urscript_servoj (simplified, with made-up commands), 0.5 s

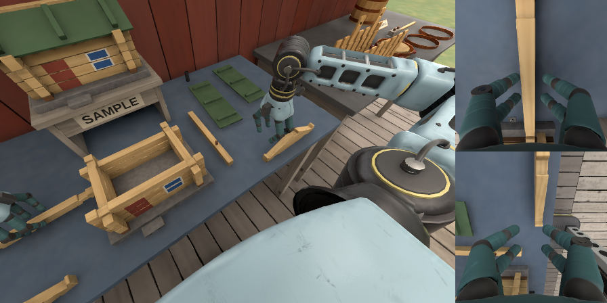R joints 79 96 -77 131 -88 91 34, 339 -360 928, 0 0 -100, -100 -3 0, 34, tips 19 -25 131, 19 25 131, -19 25 131, -19 -26 131. L joints 97 55 -114 86 -80 71 25, 518 314 839, 0 -8 -100, 100 -3 0, 34, tips 19 25 131, 19 -25 131, -19 -25 131, -19 25 131. Torso joints 647. Base. Camera 113 -42 1337, 47 -33 -81, -57 -82 0
right: servoj([1.3841, 1.6707, -1.3399, 2.2833, -1.5286, 1.5905, 0.5885])
right: rq_move(177)
right: set_thumb([0.019, -0.025, 0.131])
right: set_index([0.019, 0.025, 0.131])
right: set_middle([-0.019, 0.025, 0.131])
right: set_ring([-0.019, -0.026, 0.131])
left: servoj([1.7015, 0.9665, -1.9862, 1.4942, -1.3901, 1.2326, 0.4443])
left: rq_move(178)
left: set_thumb([0.019, 0.025, 0.131])
left: set_index([0.019, -0.025, 0.131])
left: set_middle([-0.019, -0.025, 0.131])
left: set_ring([-0.019, 0.025, 0.131])
set_torso([0.647])
set_base([0.000, 0.000, 0.0000])

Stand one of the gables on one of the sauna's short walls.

right: servoj([1.3869, 1.6698, -1.3370, 2.2824, -1.5251, 1.5952, 0.5885])
right: set_index([0.019, 0.026, 0.131])
right: set_ring([-0.019, -0.025, 0.131])
left: servoj([1.7316, 1.0266, -2.0390, 1.4774, -1.3677, 1.2082, 0.3856])
left: rq_move(180)
left: set_index([0.019, -0.024, 0.131])
set_torso([0.645])
set_base([0.000, 0.000, 0.0001])
